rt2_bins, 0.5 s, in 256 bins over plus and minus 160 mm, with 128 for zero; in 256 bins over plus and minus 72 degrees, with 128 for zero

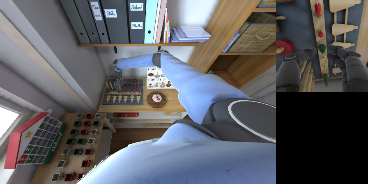R 856 -116 80, -3 6 -100, -83 55 6, 34, tips 0 -29 177, 15 27 178, -15 27 178. Base. Head -23 53. Camera 128 -34 979, 55 -23 -80, -39 -92 0

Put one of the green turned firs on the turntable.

0 128 129 109 128 128 128 201 128 129 128 128 127 128 128 127 128 128 128 128 128 128
